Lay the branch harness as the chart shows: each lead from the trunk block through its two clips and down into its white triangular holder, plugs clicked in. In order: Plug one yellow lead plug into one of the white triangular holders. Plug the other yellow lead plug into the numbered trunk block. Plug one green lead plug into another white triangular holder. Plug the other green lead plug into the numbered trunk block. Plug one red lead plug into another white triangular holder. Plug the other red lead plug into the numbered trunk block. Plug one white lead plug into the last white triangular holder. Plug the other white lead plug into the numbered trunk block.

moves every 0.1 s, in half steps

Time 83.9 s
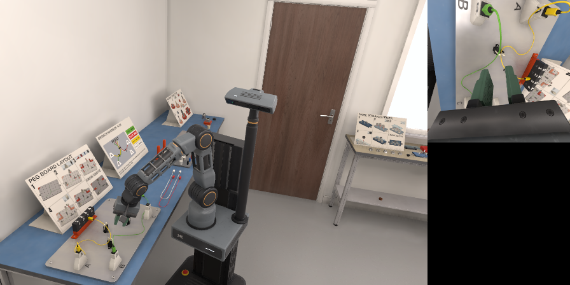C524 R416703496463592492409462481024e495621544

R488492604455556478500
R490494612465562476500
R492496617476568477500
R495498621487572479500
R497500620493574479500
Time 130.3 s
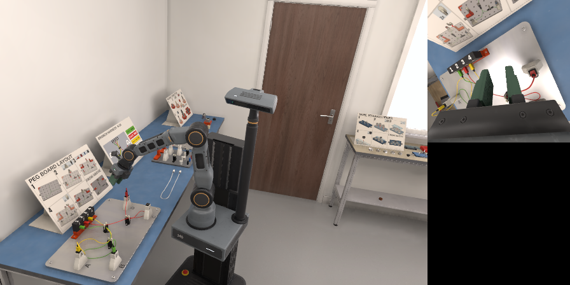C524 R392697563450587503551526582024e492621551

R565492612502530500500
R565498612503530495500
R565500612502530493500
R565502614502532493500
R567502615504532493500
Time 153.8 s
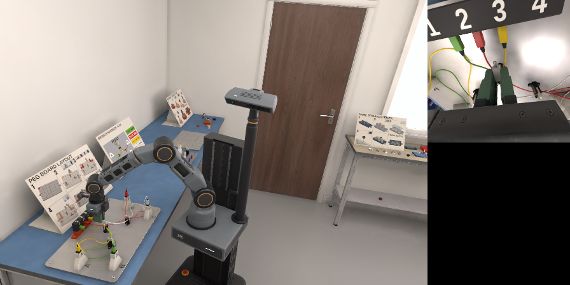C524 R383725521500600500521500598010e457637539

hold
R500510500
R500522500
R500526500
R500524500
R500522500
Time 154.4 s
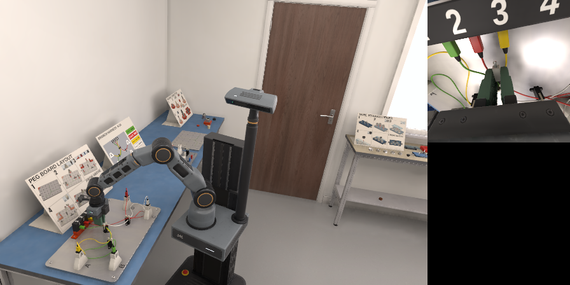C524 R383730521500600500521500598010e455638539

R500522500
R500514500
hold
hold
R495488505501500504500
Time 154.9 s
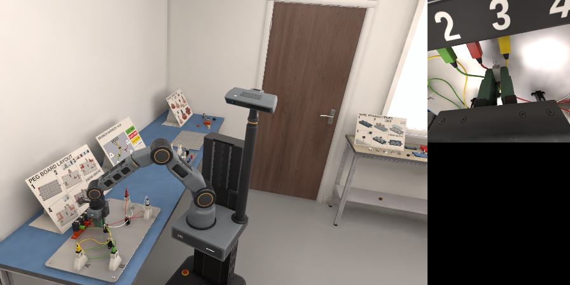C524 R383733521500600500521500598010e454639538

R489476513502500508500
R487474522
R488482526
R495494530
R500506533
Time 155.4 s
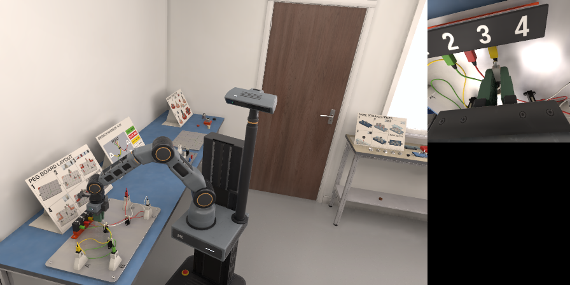C524 R381728526496600500521500598010e455638541

R501520531
R498528527
R497526530
R495522536
R495514538
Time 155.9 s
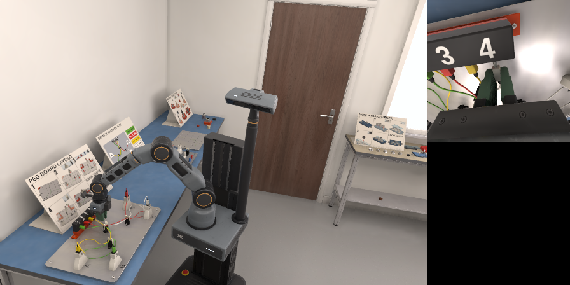C524 R381734535496600500520500598010e453639544

R495502528
R498488500
R498482476
R492480475
R485482489
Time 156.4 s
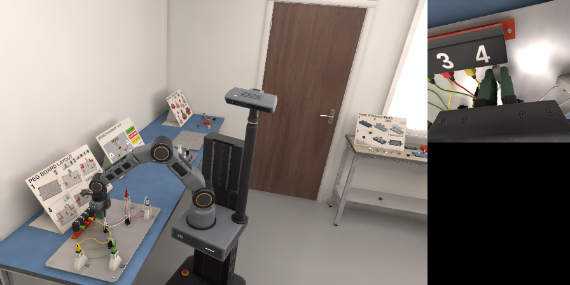C524 R379731535496600501521500598010e453639544

R482490500
R480498503
R480500503
R480500503
R478500503500500502500
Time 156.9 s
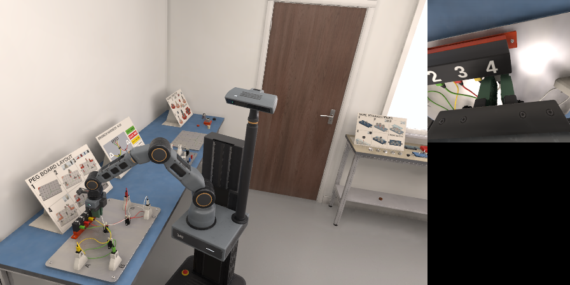C524 R375730536497600501521500598010e451641544

R474500504
R476500504
hold
hold
R494500499
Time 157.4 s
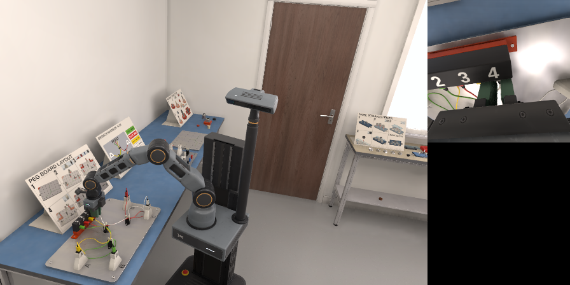C524 R374730536498600501521499598010e449642544

R501500498
hold
R502500500
R501500498
hold
R503500497500500500514
hold
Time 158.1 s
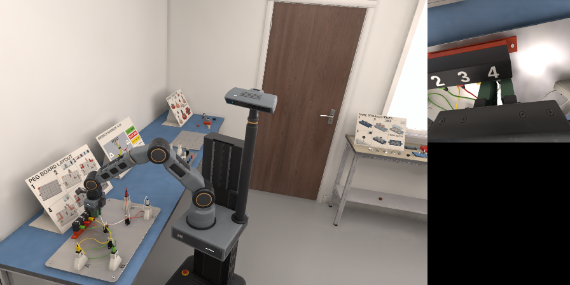C524 R374730536496600501521500598010e450641544

hold
hold
R500498500
hold
R499500502
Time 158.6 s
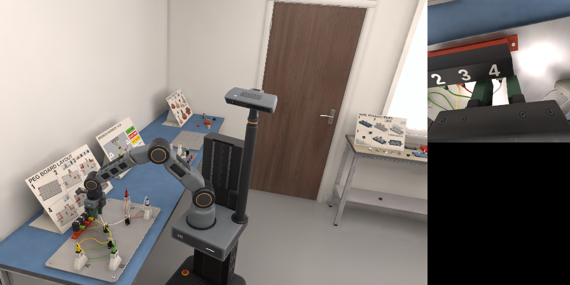C524 R374730536496600501521500598024e451641544

hold
hold
hold
R504472499
R510442498
R517424494
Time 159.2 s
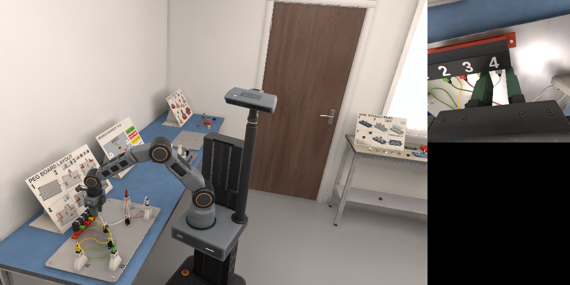C524 R375724536496600501521500598024e453639544

R528426487500498500500
R552432475500494500500
R577438462500490500500
R590442457500490502500
R594444454500488502500
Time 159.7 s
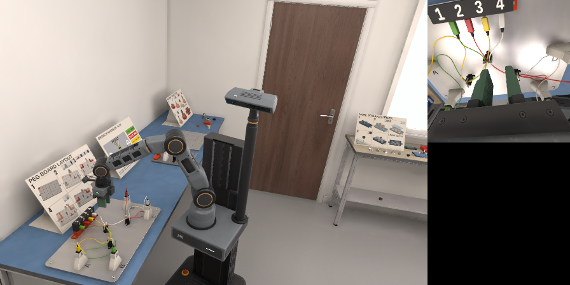C524 R388708529495600501516500599024e471628544

R594444454500488500500
R594446454500488500500
R585452459500490500500
R573458463500492500500
R553470473500494500500
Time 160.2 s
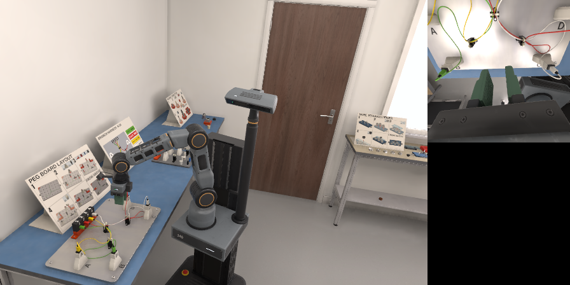C524 R413693517493600501506500600024e493621546

R533480484500496498500
R517492492
hold
hold
hold
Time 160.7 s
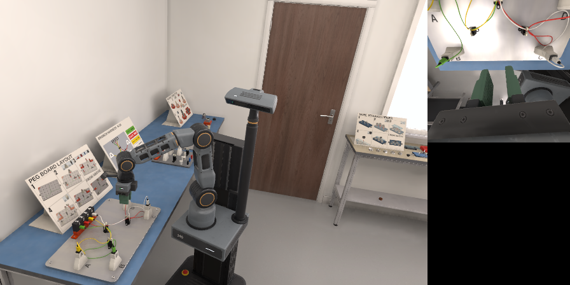C524 R417691515493600500504500600024e496621547

R471514507500502500500
R442532516500506500500
R415550525500510498500
R402556528500512498500
R393560533500512500500
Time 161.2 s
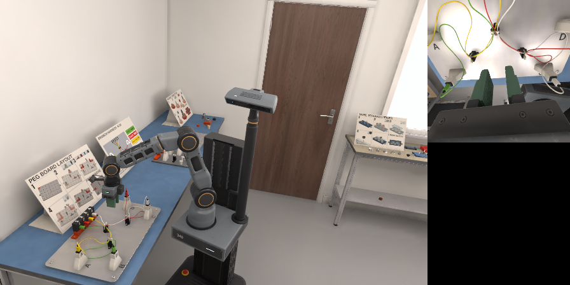C524 R402700519495600501510500599024e481624543

R391562533500512500500
R398560531500512500500
R410558526500510500500
R432552519500506500500
R458544512500504502500
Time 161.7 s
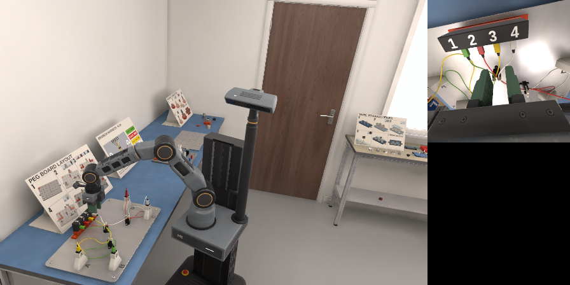C524 R376716527497600501520500598024e457636541

R479540505
R488538503
R492540502
R494540501
R496536501
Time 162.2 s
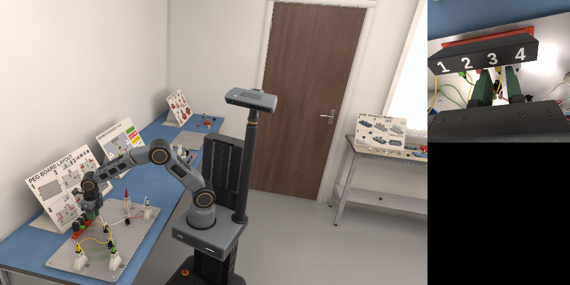C524 R373727528496600501520500598024e452641541

R496530501
R498518500
hold
R500500500
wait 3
R500500500500500500476
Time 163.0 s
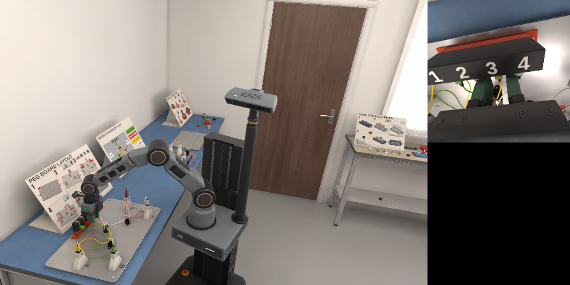C524 R373730528495600501520500598024e450642541

hold
hold
hold
hold
hold
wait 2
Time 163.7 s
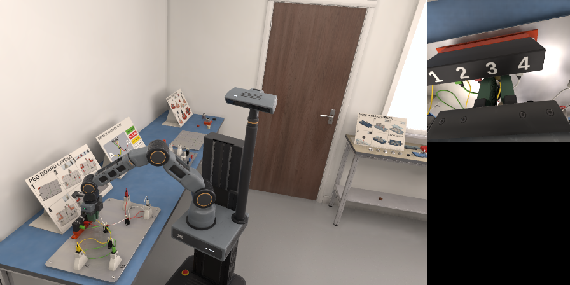C524 R373730528495600501520500598010e450642541

R494500501
R488500503
R483500504
R478500503
hold
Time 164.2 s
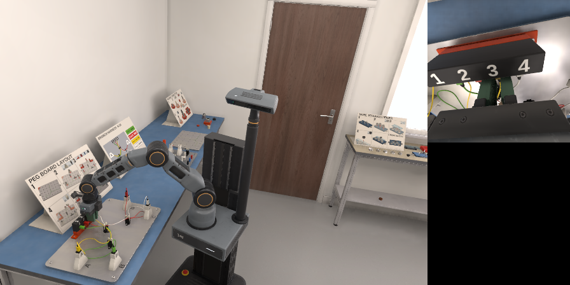C524 R372730528498600501520500598010e448644541

R480502503
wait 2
R492502502
R500502500
R502502500
hold
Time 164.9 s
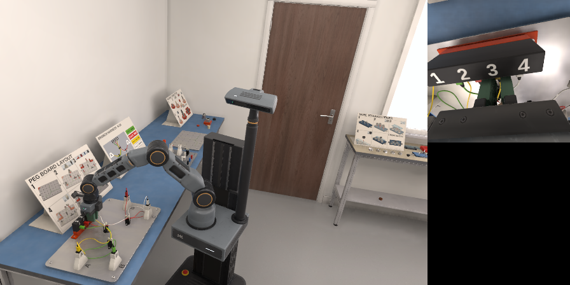C524 R372730528495600501520500598010e450643541

R502500500
hold
R502500500500500498514
hold
hold
hold
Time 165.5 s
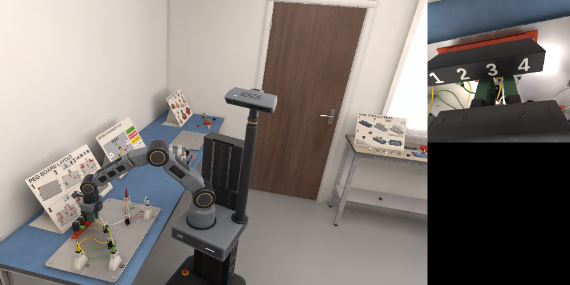C524 R373730528496600501520500598021e449643541

hold
hold
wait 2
R502468500
R508436500
R522418505500490502500
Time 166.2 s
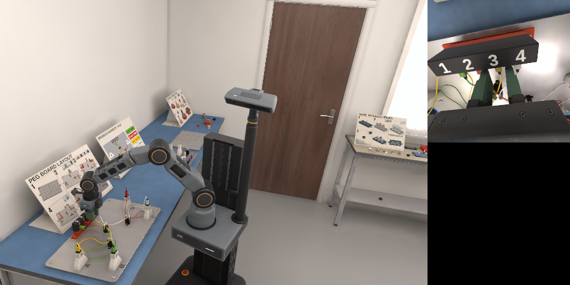C524 R373724528496600501520500598024e452640541

R533424508500482500500
R524452506500486500500
R509482504
hold
hold
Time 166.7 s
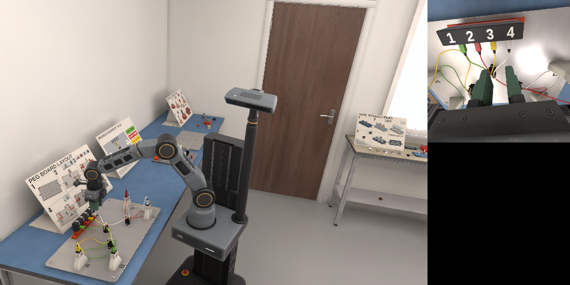C524 R378713529495600500511500599024e459635542

R542474519500470498540
R585446537500440498540
R607430548498426500540
R604432545498426500540
R595438543500430500540
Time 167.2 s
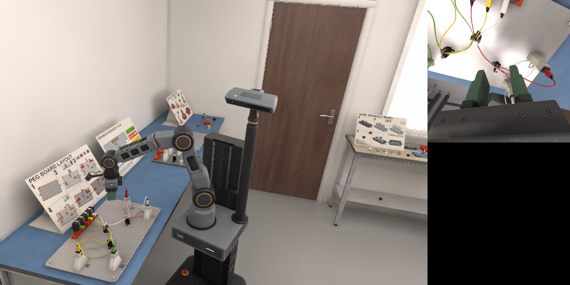C524 R395702537495600498470500596036e480624548

R588444538500436500540
R564460527500452500540
R540474519500470500535
R518488508500484498500
R507496502
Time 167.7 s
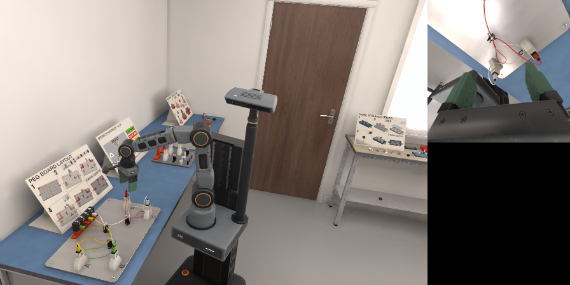C524 R412691544495600496433500574081e496621550

hold
hold
hold
hold
hold
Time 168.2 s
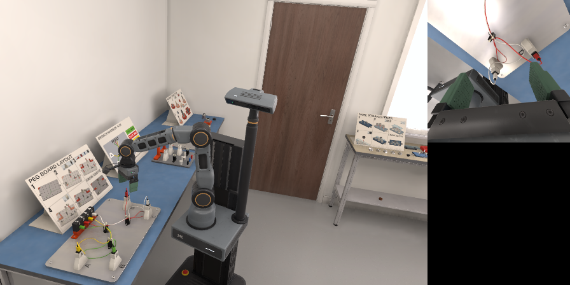C524 R412691544496600496432500573094e496621550

hold
hold
hold
hold
hold
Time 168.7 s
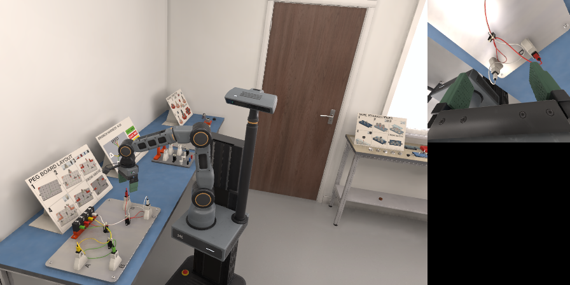C524 R412691544496600496432500573094e496621550

done
